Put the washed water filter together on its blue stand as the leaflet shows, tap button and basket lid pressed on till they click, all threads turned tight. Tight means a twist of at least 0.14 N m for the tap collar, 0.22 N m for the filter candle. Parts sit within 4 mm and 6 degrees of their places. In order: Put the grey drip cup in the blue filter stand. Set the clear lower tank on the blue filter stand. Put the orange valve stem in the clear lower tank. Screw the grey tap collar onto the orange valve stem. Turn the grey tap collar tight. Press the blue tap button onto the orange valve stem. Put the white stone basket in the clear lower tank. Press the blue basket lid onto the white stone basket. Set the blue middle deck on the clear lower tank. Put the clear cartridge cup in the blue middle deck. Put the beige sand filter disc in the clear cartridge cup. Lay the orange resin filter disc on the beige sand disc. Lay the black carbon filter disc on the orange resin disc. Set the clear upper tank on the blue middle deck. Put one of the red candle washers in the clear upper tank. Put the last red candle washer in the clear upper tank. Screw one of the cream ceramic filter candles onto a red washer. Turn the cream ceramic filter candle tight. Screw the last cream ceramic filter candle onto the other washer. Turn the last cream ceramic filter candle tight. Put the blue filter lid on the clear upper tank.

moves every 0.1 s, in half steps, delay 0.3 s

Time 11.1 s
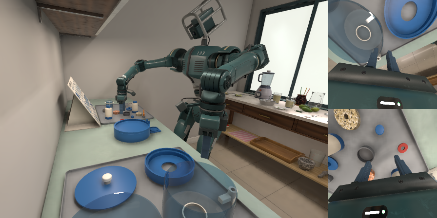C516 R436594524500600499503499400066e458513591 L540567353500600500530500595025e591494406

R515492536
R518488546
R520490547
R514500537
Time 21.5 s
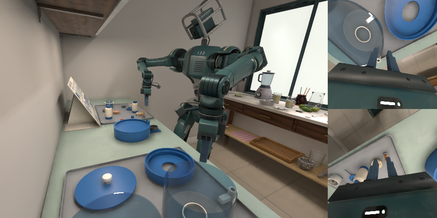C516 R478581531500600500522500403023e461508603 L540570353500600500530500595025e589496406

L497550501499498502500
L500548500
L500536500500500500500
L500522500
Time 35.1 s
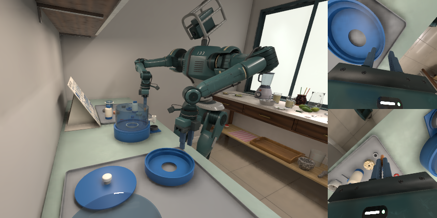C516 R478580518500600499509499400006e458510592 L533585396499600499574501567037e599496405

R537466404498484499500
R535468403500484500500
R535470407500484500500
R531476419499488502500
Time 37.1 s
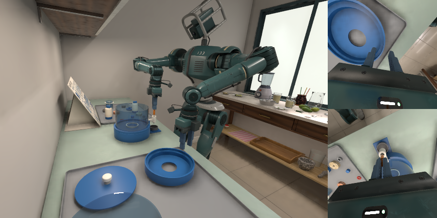C516 R496569472500600500533500406006e464509540 L533585396499600499574501567037e599496405

R500510500
R500510500
R500510500
R500510500
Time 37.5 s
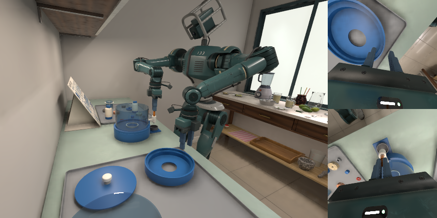C516 R496572472500600500533500406006e464510540 L533585396499600499574501567037e599496405

R500510500
R500510500
R500510500
R500510500
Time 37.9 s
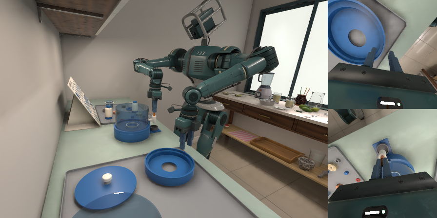C516 R496574472500600500533500406006e464511540 L533585396499600499574501567037e599496405

R500510500
R500510500
R500510500
R500510500
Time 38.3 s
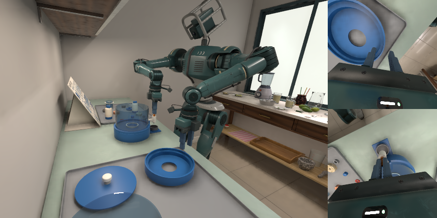C516 R496576472500600500533500406006e464512540 L533585396499600499574501567037e599496405

R500510500
R500510500
R500508500
R500500500
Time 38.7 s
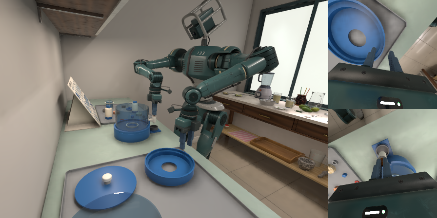C516 R496578472500600500533500406006e465513540 L533585396499600499574501567037e599496405

hold
hold
hold
hold
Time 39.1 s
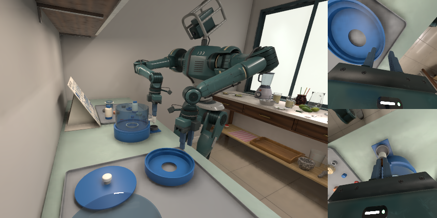C516 R496579472500600500533500406006e465514540 L533585396499600499574501567037e599496405

hold
R500500500500500500513
hold
hold
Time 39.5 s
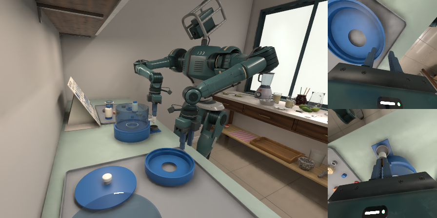C516 R496579472500600500533500406006e465514540 L533585396499600499574501567037e599496405

hold
hold
R500486500
R500464500
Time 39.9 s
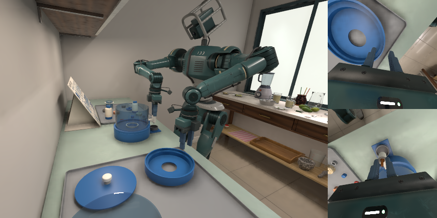C516 R496579472500600500533500406019e465514540 L533585396499600499574501567037e599496405

R498446504
R496436507500502500500
R483454527500506500500
R463484555500512500529
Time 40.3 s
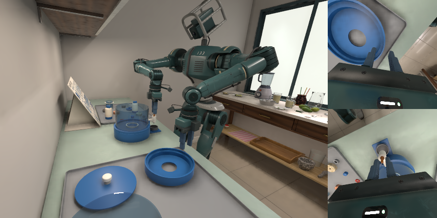C516 R496572473500600500533500406019e464510540 L533585396499600499574501567037e599496405

R451504576500516500500
R445510586500518500500
R443512587501518498500
R443512587501520498500
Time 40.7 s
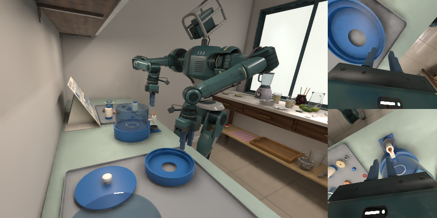C516 R490566481499600499527500404026e460507547 L533585396499600499574501567037e599496405

R442510589500520500500
R443510590502518501500
R444512588502518501500
R443512587500518500500
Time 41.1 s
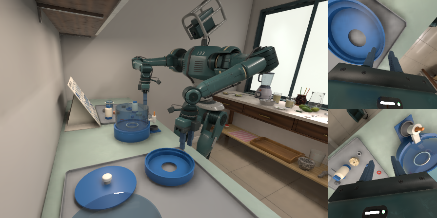C516 R476569503500600499511499401048e455507576 L533585396499600499574501567037e599496405

R442512589500518500500
R443510587500518500500
R443510587502520501500
R443512587502520501500
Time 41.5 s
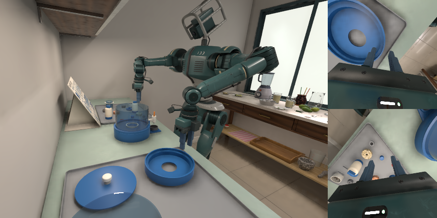C516 R464571521500600499498499400048e458507593 L533585396499600499574501567037e599496405

R443512587500518500500
R442510589500518500500
R443514587500518500500
R445522586500518500500
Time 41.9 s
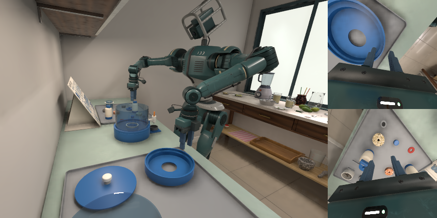C516 R452573540499600499484499401048e465505611 L533585396499600499574501567037e599496405

R446532585502518501500
R446538582502518501500
R448542578500518500500
R450542578500516500500
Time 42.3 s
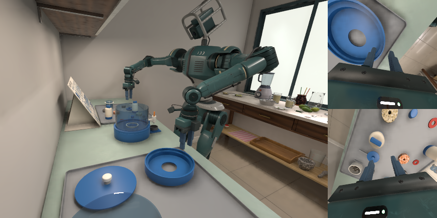C516 R437579562499600499468499405048e474503625 L533585396499600499574501567037e599496405

R455538569500516500500
R465532556500514500500
R476526539502508501500
R487522520
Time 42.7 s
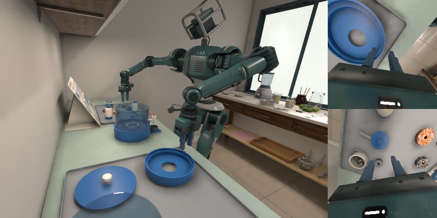C516 R426588579500600499456499410048e476503628 L533585396499600499574501567037e599496405

R493518508
R499514502
R500508500
hold
